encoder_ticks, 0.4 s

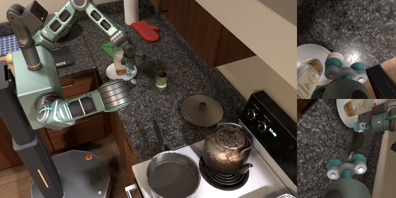R joints 136 33 33 133 0 14 26, 484 -70 164, 44 66 -61, 33 52 79, 40. L joints 133 4 39 101 38 -33 140, 526 88 119, 2 1 -100, -69 -73 -2, 0. Torso joints 711. Camera 142 -1113 1192, 27 64 -72, 92 -38 0
3597,2423,2424,3556,2051,2210,2347,40,3561,2096,2497,3197,2483,1667,3637,0,711

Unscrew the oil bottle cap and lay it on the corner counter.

3597,2422,2425,3556,2051,2210,2347,40,3449,2050,2457,3171,2412,1755,3487,0,711
